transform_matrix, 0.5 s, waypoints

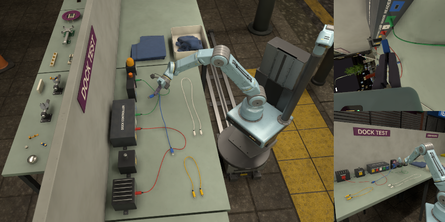R 567 -386 120, 90 18 -41, -34 -32 -89, 5. Base. Camera 1162 559 1297, -37 -52 -77, -78 62 -5
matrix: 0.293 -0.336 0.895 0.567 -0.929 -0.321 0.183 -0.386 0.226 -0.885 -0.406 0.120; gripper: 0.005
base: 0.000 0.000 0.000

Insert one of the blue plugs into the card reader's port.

matrix: -0.046 -0.176 0.983 0.548 -0.997 -0.058 -0.057 -0.482 0.067 -0.983 -0.172 0.078; gripper: 0.000
